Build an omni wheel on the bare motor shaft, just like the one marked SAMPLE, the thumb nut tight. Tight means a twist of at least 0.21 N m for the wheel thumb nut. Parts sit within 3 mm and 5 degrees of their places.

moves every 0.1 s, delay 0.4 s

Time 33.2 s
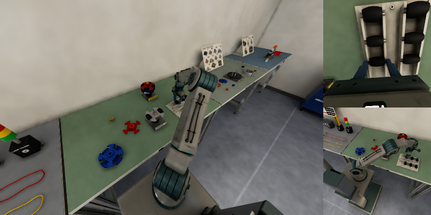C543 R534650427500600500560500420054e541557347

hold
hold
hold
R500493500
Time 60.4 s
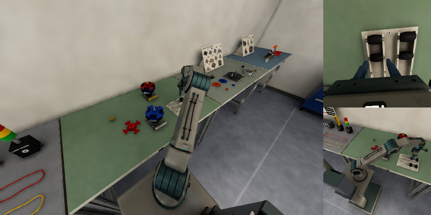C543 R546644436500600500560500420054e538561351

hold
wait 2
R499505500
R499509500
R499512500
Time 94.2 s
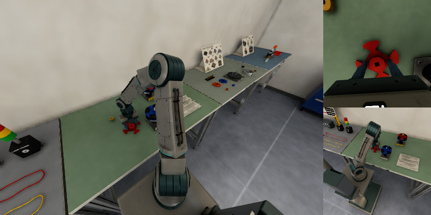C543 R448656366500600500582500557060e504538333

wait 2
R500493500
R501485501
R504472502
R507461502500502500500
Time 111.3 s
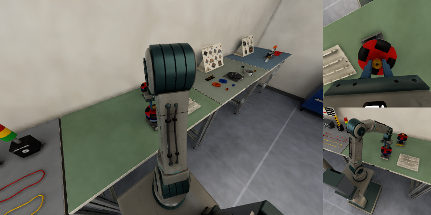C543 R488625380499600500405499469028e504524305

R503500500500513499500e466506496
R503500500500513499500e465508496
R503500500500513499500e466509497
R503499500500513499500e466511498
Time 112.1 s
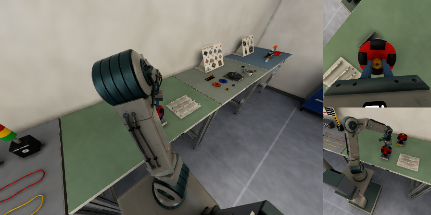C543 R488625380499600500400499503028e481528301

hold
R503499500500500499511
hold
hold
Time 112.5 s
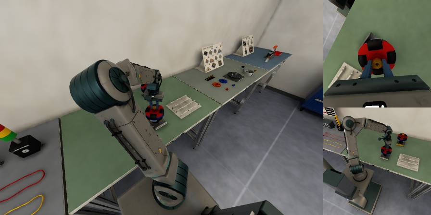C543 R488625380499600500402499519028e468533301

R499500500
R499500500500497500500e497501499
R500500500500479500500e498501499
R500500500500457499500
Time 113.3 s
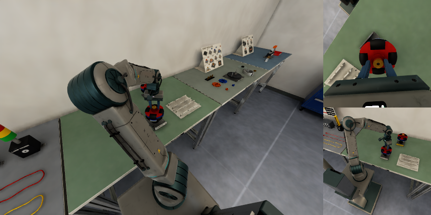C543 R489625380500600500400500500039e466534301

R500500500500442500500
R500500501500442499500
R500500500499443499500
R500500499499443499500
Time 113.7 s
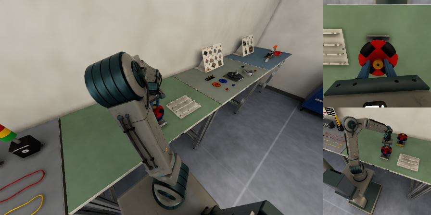C543 R488625380500600500433500426039e477529301

R500500500499442500500
R500500500500442500500
R500500500500442500500
R500500500500442500500
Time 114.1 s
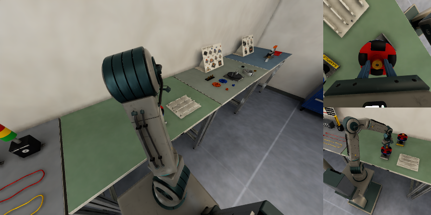C543 R488625380500600500510500400039e486527302

R500500500499442499500
R500500500499442499500
R500500500500442500500
R500500500500442500500
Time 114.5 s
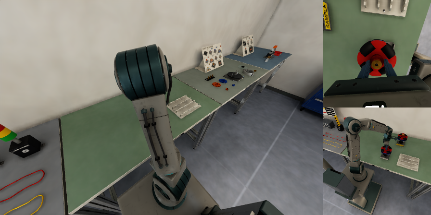C543 R488625380500600500581500441039e491525302

R500500500500442499500
R500500500500442499500
R500500500499443500500
R500500500499443500500
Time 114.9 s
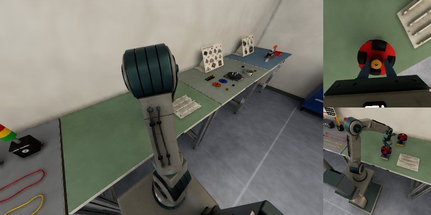C543 R488625380500600500598500520039e494525303

R500500500500442499500
R500500500500442499500
R500500499500442500500
R500500500500442500500e501499500
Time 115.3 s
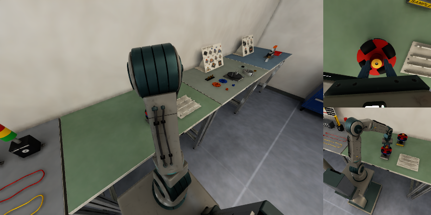C543 R488625380500600500551500586039e497525303

R501500500500442500500
R500500500500442500500
R500500501500442499500
R500499500500444499500
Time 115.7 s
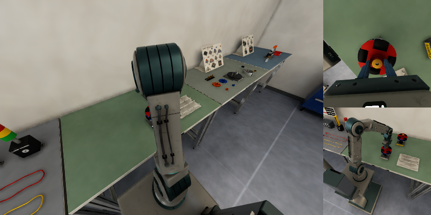C543 R488625380500600500470500595039e499525304

R500500500500460500500
R500500500500478500500
R500500500500488500500
R500500500500491500500
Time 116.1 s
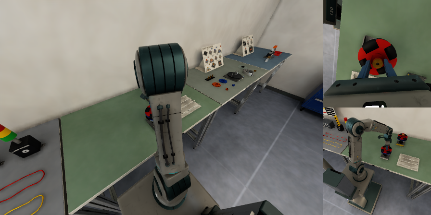C543 R488625380500600500409500542039e499525304

R501500500500491500500
R500500500500491500500
R500500500500491500500
R500500500500491500500e511500502
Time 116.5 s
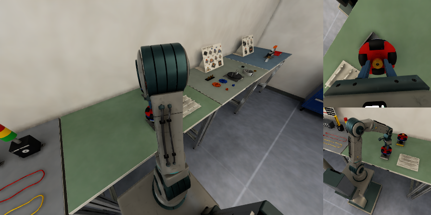C543 R488625380500600500400500510039e500525304

R500501500500491500500e519500504
R501500500500492501500e523501505
R499500500500491501500e522501505
R499500500500491500500e522502506
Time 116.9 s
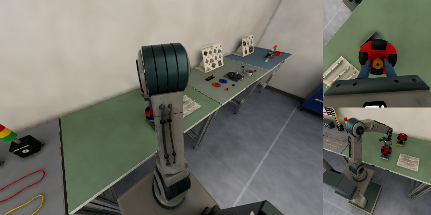C543 R488625380500600500400500496039e501525304

R500499500500492500500e520502505
R500499500
hold
hold
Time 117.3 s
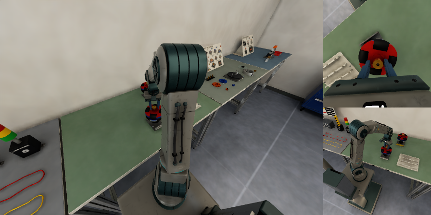C543 R488625380500600500401500483039e509525306

R499500500500500500476
hold
hold
hold
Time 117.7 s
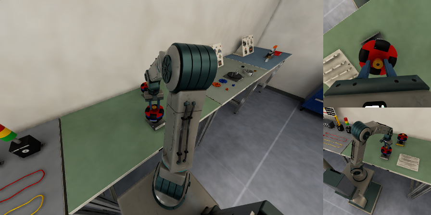C543 R489625380500600500402500478039e514525307

R501500500500509500500
R501500500500530500500
R501500500500549500500
R501500500500557500500
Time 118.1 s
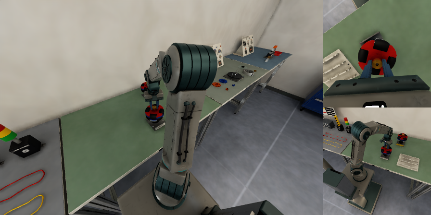C543 R488625380500600500402500478028e514525307

R502500500500558501500
R502500500500558501500
R502500500500558501500
R501500500500558500500
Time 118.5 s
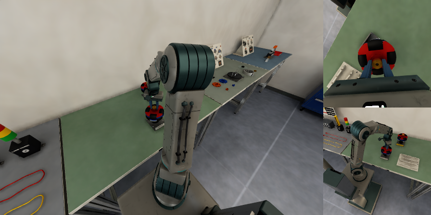C543 R488625380500600500403500526028e513525307

R501500500499558500500
R501500500499558500500
R501500500500558500500
R501500500500559500500
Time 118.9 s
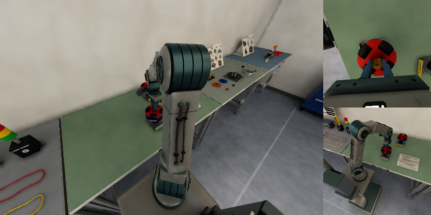C543 R488625380500600500454500589028e511525306

R502500500500559500500
R502499500500558500500
R502499500500558500500e500500500
R502499500500558501500
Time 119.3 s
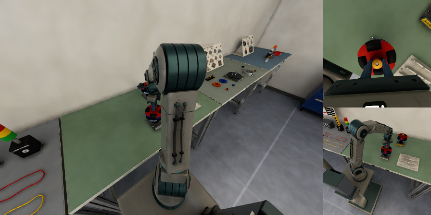C543 R488625380500600500536500593028e509525306

R502499500500558501500
R502499500500558500500
R502499500500558500500
R502499500500558501500
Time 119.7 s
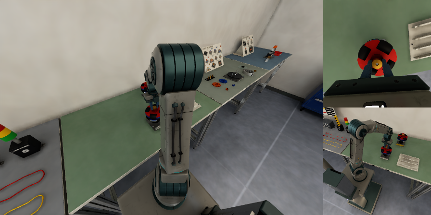C543 R488625380500600500593500536028e508524305

R502499500500558501500
R502499500500559501500
R502499500500559500500
R502499500500558500500
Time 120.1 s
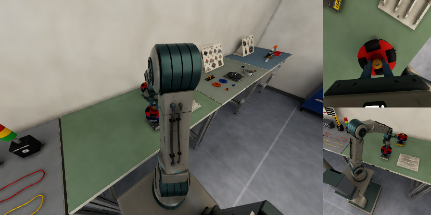C543 R488625380500600500589500455028e507524305

R502499500500558500500
R502499500500558500500
R502499500500558500500
R502499500500558500500
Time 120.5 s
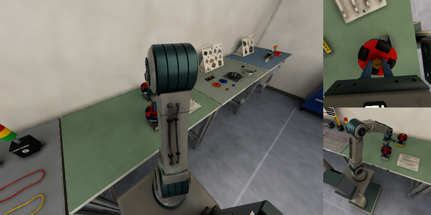C543 R488625380500600500526500403028e505524305

R502499500500551500500
R502499500500533500500
R502499500500518500500
R502499500500511500500
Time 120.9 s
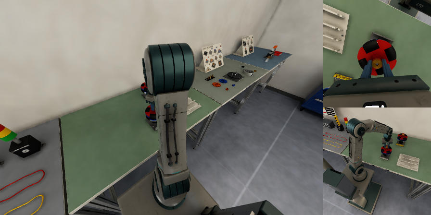C543 R488625380500600500446500416028e504524305

R502499500500509500500
R502499500500509500500
R502499500500509500500
R502499500500509500500
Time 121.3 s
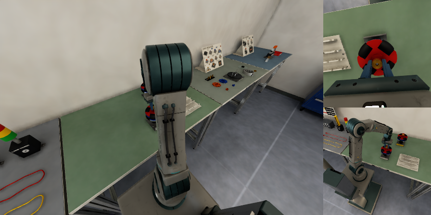C543 R488625380500600500415500447028e503524304

R502499500500509500500
R502499500500510500500
R502499500500510500500e494500498
R502500499500509500500e485501497
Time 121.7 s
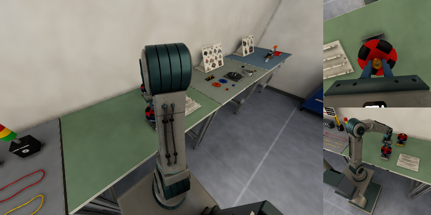C543 R488625380500600500409500459028e502524304

R502499499500509500500e478502496
R502499500500511500500e473503495
R503499499500512499500e469504495
R503499500500513499500e467506495
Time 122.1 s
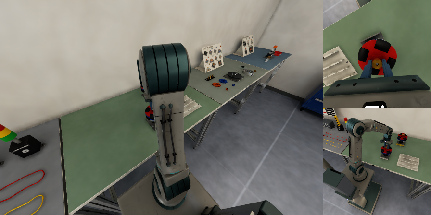C543 R488625380500600500404500473028e501525304

R503498500500513499500e467507496
R503498500500513499500e466509497
R503498499500513499500e466511497
R503498499501513499500e466513498
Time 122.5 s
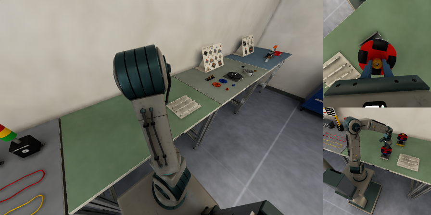C543 R488625380499600500401499488028e491526302

R503498499500513499500e465515499
R503497499500510499500e472513500
R503497499500505499500
hold
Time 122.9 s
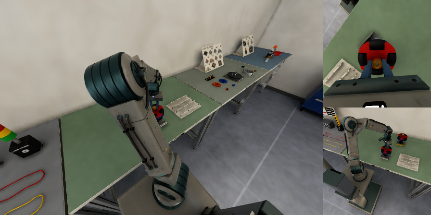C543 R488625380499600500400499508028e477529301

hold
R503497499500500499511
hold
hold
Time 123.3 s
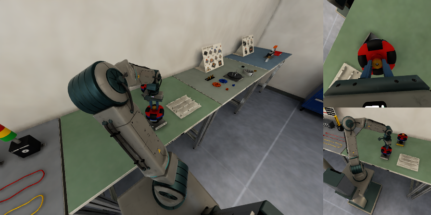C543 R488625380499600500402499520028e467534301

R500500500
R499501501500487500500e497502501
R500500500500465500500
R500500500499448499500
